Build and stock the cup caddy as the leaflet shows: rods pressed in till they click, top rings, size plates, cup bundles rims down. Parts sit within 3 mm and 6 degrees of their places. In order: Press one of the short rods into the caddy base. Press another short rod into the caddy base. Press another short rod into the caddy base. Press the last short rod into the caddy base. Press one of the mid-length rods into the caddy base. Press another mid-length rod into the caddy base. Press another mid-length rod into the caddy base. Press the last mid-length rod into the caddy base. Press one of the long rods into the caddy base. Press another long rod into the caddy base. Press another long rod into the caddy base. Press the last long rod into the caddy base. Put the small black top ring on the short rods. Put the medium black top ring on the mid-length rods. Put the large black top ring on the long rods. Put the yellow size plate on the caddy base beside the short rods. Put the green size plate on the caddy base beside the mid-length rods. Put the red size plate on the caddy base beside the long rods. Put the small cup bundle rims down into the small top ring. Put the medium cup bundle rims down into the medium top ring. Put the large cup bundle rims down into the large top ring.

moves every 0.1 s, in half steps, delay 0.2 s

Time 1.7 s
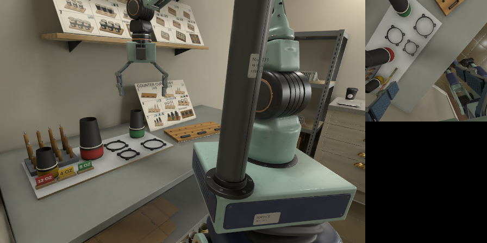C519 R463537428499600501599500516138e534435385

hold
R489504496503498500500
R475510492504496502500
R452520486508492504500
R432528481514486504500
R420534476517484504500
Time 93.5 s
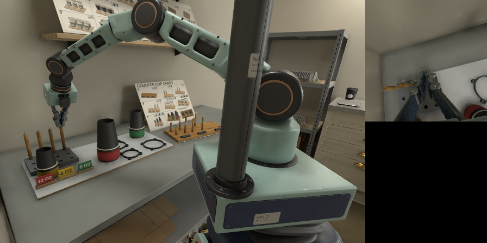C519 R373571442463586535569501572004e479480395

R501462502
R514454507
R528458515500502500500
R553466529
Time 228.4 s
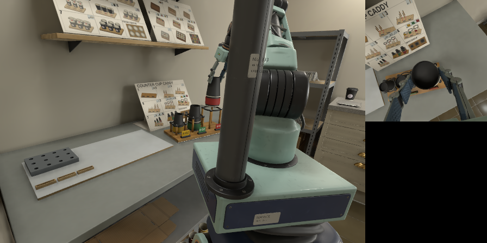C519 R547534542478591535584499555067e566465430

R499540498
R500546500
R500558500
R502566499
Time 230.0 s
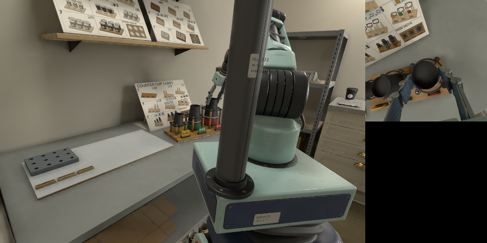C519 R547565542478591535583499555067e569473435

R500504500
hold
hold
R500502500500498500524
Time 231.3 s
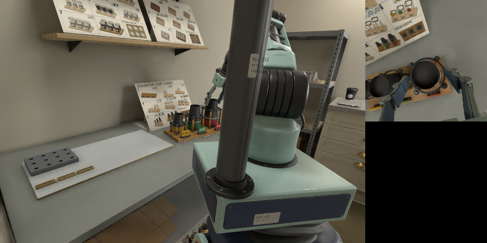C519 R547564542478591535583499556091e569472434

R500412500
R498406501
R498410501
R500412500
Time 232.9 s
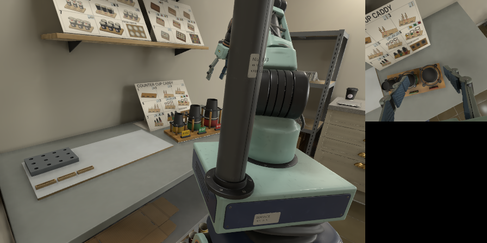C519 R547528542478591535583499556091e566465430

hold
hold
hold
hold
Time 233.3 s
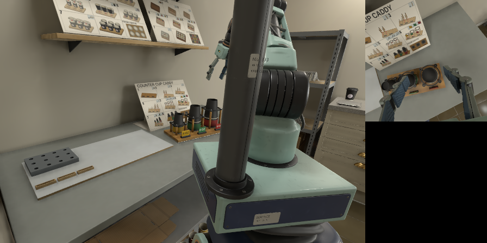C519 R547528542478591535583499556091e566465430

done
